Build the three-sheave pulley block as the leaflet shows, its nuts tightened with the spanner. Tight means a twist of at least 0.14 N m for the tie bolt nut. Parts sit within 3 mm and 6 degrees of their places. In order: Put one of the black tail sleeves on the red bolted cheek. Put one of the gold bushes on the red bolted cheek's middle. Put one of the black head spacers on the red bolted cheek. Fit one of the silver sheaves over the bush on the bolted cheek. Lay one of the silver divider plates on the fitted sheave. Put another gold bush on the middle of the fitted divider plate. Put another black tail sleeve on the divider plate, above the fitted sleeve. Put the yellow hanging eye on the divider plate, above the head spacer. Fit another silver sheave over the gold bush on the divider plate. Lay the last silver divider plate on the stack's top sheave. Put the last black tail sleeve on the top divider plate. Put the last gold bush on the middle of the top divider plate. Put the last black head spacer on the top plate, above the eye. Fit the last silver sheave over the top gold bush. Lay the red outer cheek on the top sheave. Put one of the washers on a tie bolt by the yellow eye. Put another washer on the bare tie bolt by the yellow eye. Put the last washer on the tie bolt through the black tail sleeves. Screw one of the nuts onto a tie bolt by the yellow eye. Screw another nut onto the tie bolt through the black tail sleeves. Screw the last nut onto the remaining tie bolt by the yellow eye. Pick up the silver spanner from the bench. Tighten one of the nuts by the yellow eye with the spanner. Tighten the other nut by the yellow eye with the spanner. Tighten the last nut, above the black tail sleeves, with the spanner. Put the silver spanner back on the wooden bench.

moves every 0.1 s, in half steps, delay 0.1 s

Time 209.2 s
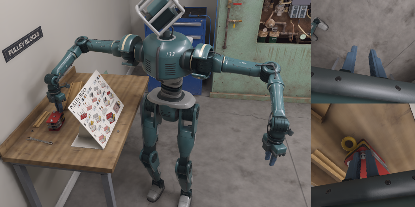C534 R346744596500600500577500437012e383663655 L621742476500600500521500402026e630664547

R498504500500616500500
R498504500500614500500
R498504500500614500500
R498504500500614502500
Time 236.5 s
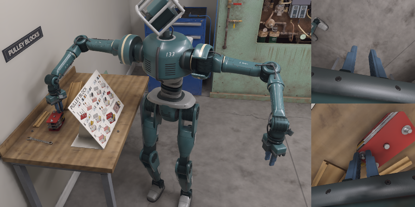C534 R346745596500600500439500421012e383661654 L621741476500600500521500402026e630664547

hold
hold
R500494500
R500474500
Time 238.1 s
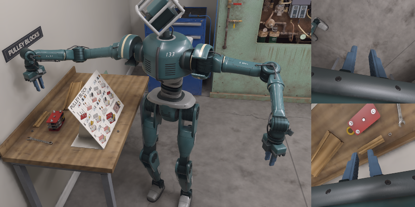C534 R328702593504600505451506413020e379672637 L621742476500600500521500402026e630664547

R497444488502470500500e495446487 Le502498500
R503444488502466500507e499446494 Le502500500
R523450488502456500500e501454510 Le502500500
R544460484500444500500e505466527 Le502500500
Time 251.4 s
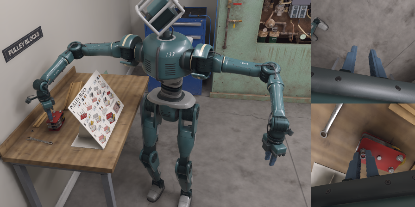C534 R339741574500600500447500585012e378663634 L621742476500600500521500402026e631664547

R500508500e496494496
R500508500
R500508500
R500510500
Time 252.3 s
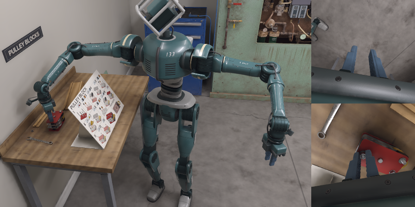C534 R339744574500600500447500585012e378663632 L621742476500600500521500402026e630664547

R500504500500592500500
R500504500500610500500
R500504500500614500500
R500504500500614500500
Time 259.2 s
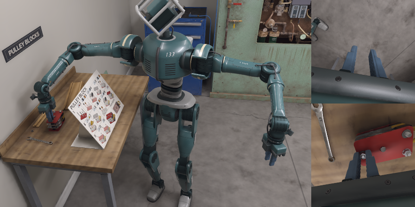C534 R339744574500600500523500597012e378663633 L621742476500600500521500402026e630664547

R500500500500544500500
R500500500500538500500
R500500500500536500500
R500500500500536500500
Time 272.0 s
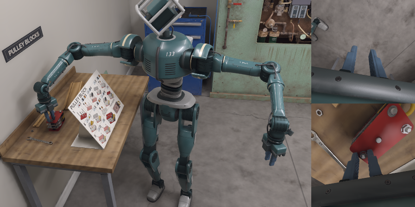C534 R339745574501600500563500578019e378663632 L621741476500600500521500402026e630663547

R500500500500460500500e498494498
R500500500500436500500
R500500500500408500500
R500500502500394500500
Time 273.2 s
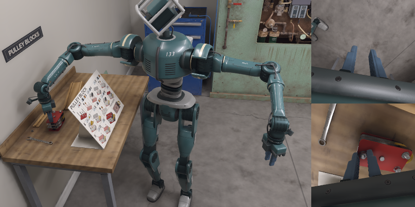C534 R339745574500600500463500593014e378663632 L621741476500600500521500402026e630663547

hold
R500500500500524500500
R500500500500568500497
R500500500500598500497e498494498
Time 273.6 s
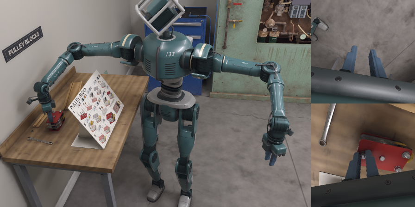C534 R339745574500600500469500595012e378663632 L621741476500600500521500402026e630663547

R500500500500608500497
R500500500500608500505
R500500500500608500500
R500500500500610500500
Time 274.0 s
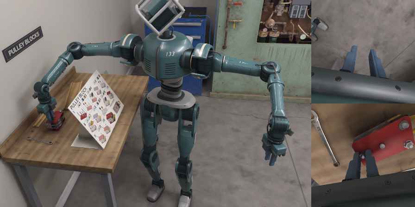C534 R339745574500600500542500591012e378663632 L621741476500600500521500402026e630663547

R500500500500610500500
R500500500500610500500e498496498
R500500500500610500500
R500500500500610500500
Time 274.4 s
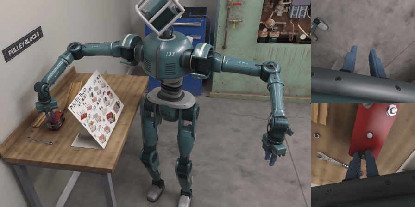C534 R339745574500600500591500542012e378663632 L621741476500600500521500402026e630663547

R500500500500610500500
R500500500500608500500
R498500500500610500500e498494498
R498500500500610500500
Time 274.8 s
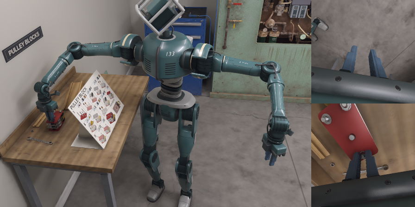C534 R339745574500600500589500454012e378663632 L621741476500600500521500402026e630663547

R498500500500610500500
R498500500500610500500
R498500500500610500500
R498500500500610500500e498496498
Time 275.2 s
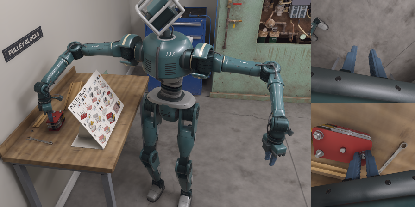C534 R339745574500600500529500404012e377662632 L621741476500600500521500402026e630663547

R498500500500608500500
R498500500500610500500
R498500500500610500500
R498500500500610500500
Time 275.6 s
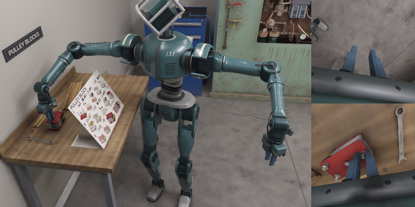C534 R339745574500600500451500413012e377662632 L621741476500600500521500402026e630663547

R498500500502610500500e500494496 Le502500500
R500500500502594500500
R500500500500564500500
R500500500500544500500
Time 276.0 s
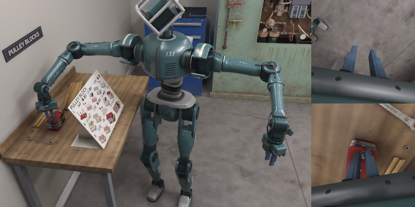C534 R339745574500600501404501471012e377661631 L621742476500600500521500402026e630663547

R500500500500538500500
R500500500500536500500
R500500500500536500500
R500500500500528500510
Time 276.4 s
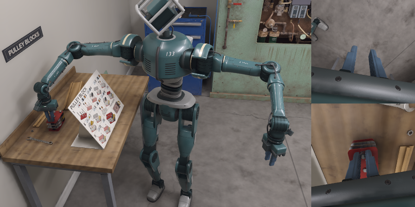C534 R339745574501600500400501502012e377662631 L621741476500600500521500402026e630663547

R500500500500514500507
hold
hold
R500502502500474500500
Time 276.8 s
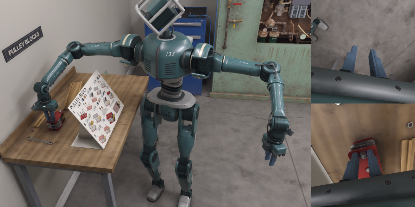C534 R339745574501600500401500515019e377662631 L621741476500600500521500402026e630663547

R500502502500430500500
R500500500500398500500e500496498 Le502500500
R500498498500388500500
R500498498500386500500
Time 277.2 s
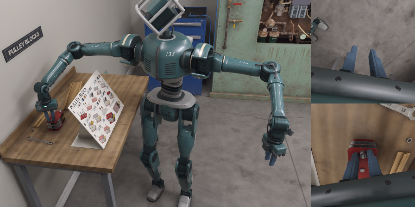C534 R339745574500600500402501482019e377662631 L621741476500600500521500402026e630663547

R500500500500386500500
R500500500500386500500
R500500500500386500500
R500500500500388500500
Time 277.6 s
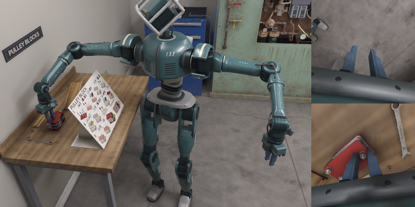C534 R339745574500600501457501410019e377662631 L621741476500600500521500402026e630663547

R500500500500388500500e500498502
R500502500500386500500
R500500500498386500500
R500500500500386500500
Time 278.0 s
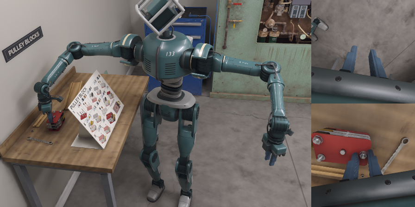C534 R339745574500600500537500407019e377662632 L621741476500600500521500402026e630663547

R500500500500388500500e498498500
R500500498500386500500
R498500500500386500500
R500500500500386500500
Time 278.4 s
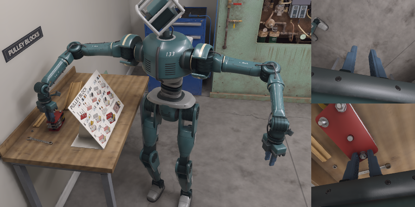C534 R339745574500600500594500465019e377662632 L621742476500600500521500402026e630663547

R500500502500388500500
R500500500500388500500e498498500
R500500500500386500500
R500498498500410500500
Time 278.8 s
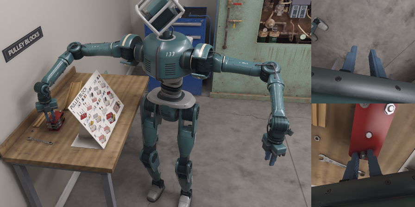C534 R339745574500600500589500546019e378663632 L621741476500600500521500402026e630663547

R500500500500456500500
hold
hold
hold
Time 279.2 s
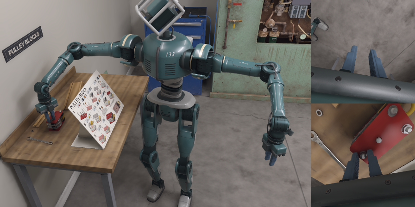C534 R339745574500600500563500577019e378663632 L621741476500600500521500402026e630663547

R500500500500500500490
hold
hold
R500500500
R500500500500524500500
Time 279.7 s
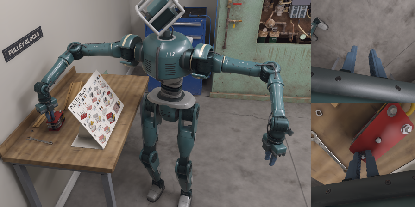C534 R339745574500600500563500577012e378663632 L621741476500600500521500402026e630663547

R500500500500564500497
R500500500500594500497
R500500500500604500497e498494498
R500500500500606500505
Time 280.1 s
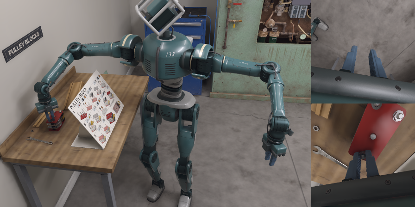C534 R339745574500600500588500547012e378663632 L621741476500600500521500402026e630663547

R500500500500606500500
R500500500500606500500
R500500500500606500500
R500500500500606500500
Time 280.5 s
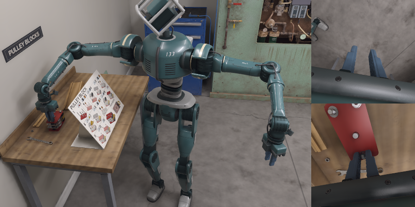C534 R339745574500600500598500481012e378663632 L621742476500600500521500402026e630663547

R500500500500606500500e498496498
R500500500500606500500
R500500500500606500500
R500500500500606500500
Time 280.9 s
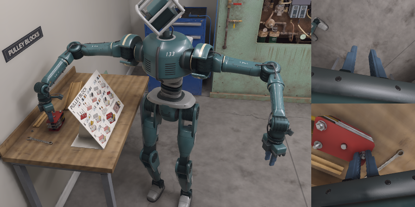C534 R339745574500600500556500417012e377662632 L621741476500600500521500402026e630663547

R500500500500606500500
R500500500500584500500e498494498
R500500500500542500500
hold
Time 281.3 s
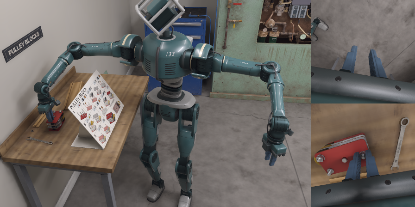C534 R339745574500600500483500401012e377662632 L621741476500600500521500402026e630663547

hold
hold
R500500500500514500500
R500500500500526500500
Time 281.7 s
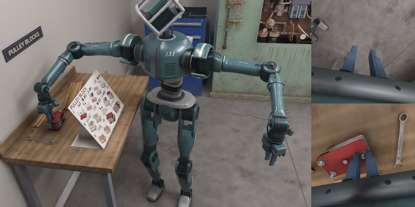C534 R339745574500600500474500404012e377662631 L621742476500600500521500402026e630663547

R500500500500532500500
R500500500500532500500
R500500500500524500500
R500500500500514500500
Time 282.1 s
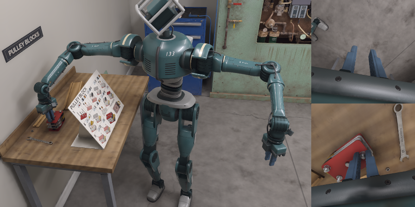C534 R339745574500600500452500413012e377662631 L621741476500600500521500402026e630663547

R500500500500510500500
R500500500500512500500
R500500500500512500500
R500500500500510500500
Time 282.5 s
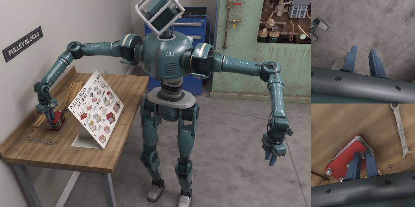C534 R339745574500600500444500417012e377662631 L621741476500600500521500402026e630663547

R500500500500510500500
R500500500500510500500
R500500500500500500500
hold
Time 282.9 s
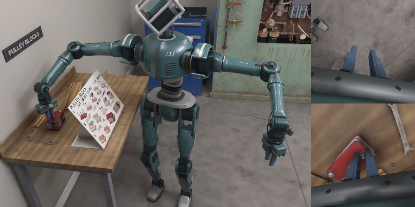C534 R339745574500600500439500421012e377662631 L621741476500600500521500402026e630663547

hold
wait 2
R500500500500500500510
R500500500500500500508
hold
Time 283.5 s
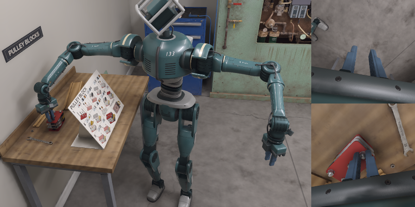C534 R339745574500600500440500420013e377662631 L621741476500600500521500402026e630663547

hold
R500500500500500500507
R500490500
R500476500
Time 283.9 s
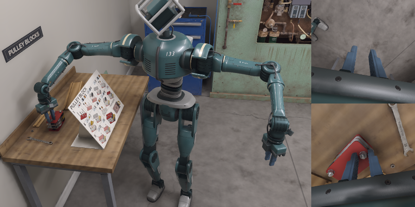C534 R339745574500600500440500420022e377662631 L621741476500600500521500402026e630663547

R500476500
R500488500
hold
R500500500
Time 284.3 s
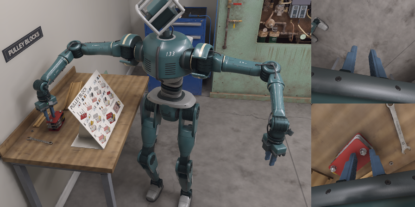C534 R339741574500600500440500420027e378661633 L621741476500600500521500402026e630663547

hold
B502499507
B508498522
B515496540
B520495554
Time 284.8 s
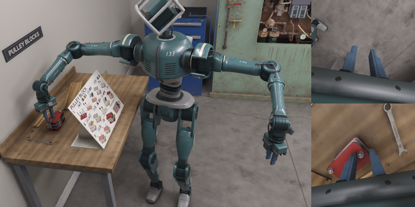C534 R339741571500600500441500419027e376661628 L623741478500600500523500403026e631663549

B522494561
B521494560
B518495551
B513497535
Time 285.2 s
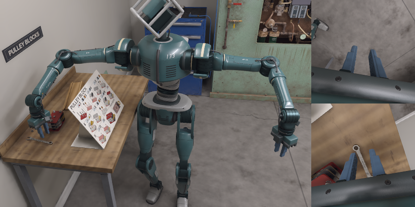C534 R344741532500600500457500410027e370661598 L639742492500600500540500408026e634663563

B506499516
hold
hold
hold
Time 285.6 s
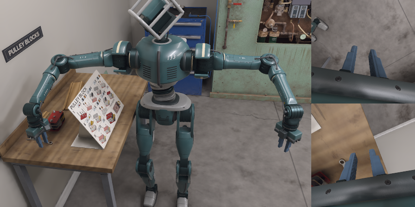C534 R347742518500600501463501407027e369661585 L645742498500600500546500411026e635663568

hold
hold
hold
R492502510500486500500
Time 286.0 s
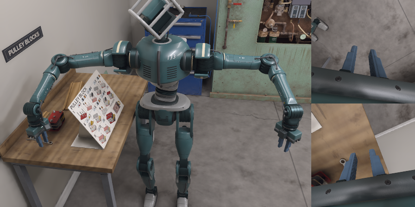C534 R347741519500600500463500407027e369661586 L645742498500600500546500411026e635663568

R483506521500470500500
R475510533500454500500
R469512542500444500500
R466514545500438500500
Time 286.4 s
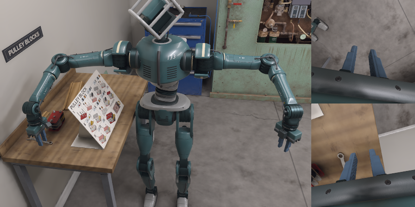C534 R344743523500600500482500402027e368662589 L645741498500600500546500411026e635663568

R466514545500436500500
R465512547500434500500
R465512547500434500500
R465512547500434500500
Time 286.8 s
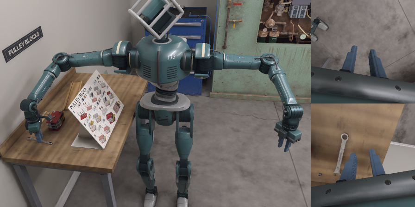C534 R337745533500600500528500404027e368663595 L645741498500600500546500411026e635663568

R465514547500434500500
R464514544500434500500
R464514544500436500500
R466512545500436500500
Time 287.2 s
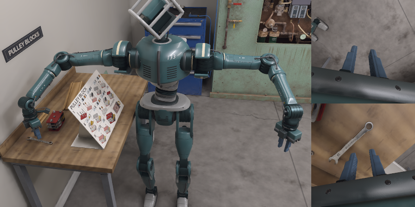C534 R329748543500600500570500428027e368664599 L645741498500600500546500411026e635663568

R465512547500434500500
R465512547500434500500
R465514547500434500500
R466514545500434500500
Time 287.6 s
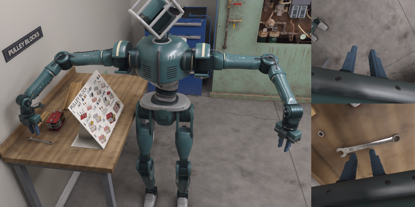C534 R323751551500600500593500463027e368664602 L645741498500600500546500411026e635663568

R466514545500434500500
R465512547500434500500
R465512547500434500500
R466512545500436500500
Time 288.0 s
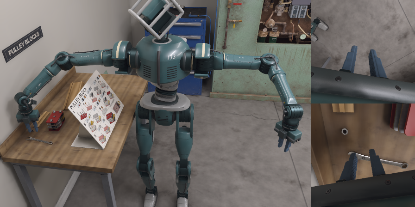C534 R314754562501600500599499516027e368665602 L645741498500600500546500411026e635663568

R467512541500438500500
R475510533500450500500
R483508523500464500500
R491504514499482502500
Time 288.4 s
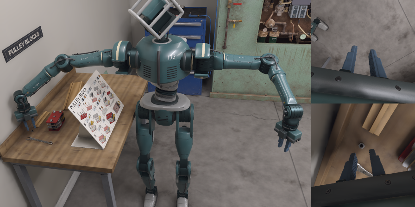C534 R308756571501600500583500556027e368668600 L645741498500600500546500411026e635663568

hold
hold
hold
R498516499
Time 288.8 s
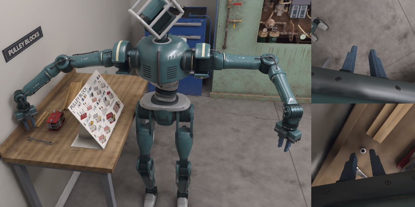C534 R306757573500600500578500562027e368668600 L645741498500600500546500411026e635663568

R498532499503500499500
R501534498
R500524500
R500512500
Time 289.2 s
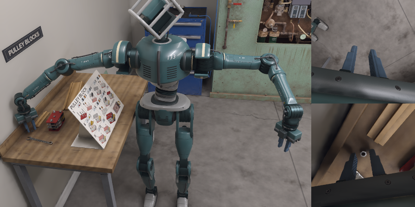C534 R306762573501600501578499562027e369672595 L645741498500600500546500411026e635663568

hold
R500500500
R500500500500500500482
hold
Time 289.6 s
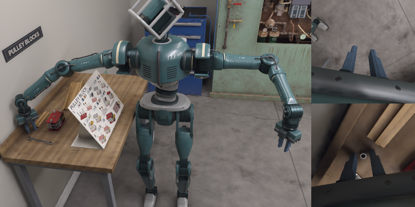C534 R306763573500600501578499562027e369673594 L645741498500600500546500411026e635663568

hold
hold
hold
hold
R501476503500496500497
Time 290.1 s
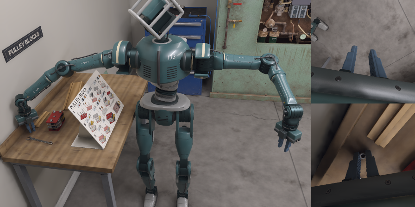C534 R306763573500600501578499562012e369673594 L645741498500600500546500411026e635663568

R508456507500490500497
R524446520500472500505
R540452530498452499500
R548460537498440499500
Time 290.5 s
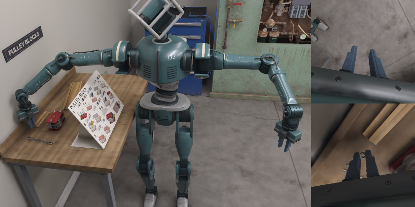C534 R310754575500600501568500573012e368666604 L645741498500600500546500411026e635663568

R551470541500438500500
R553474541501436498500
R553474540501436498500
R553474540501438498500e529480569
